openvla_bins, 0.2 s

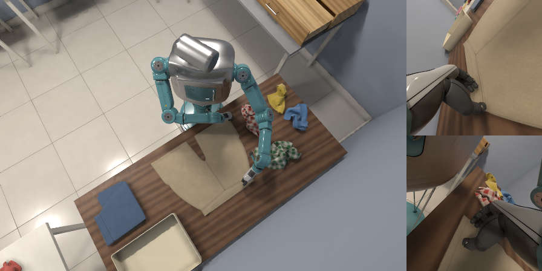R 155 -108 1562, 0 29 96, 90 -42 13, 40, tips 15 19 124, 21 74 125, 4 74 125. L 290 280 1447, 11 38 92, 67 -72 21, 40, tips 15 -20 124, 21 -74 125, 4 -74 125. Base. Camera 1487, 0 -29 -96

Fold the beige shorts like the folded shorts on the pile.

128 128 130 128 128 128 107 128 128 128 128 128 128 128 128 128 128 129 130 128 128 128 106 128 128 128 128 128 128 128 128 128 128 128 128
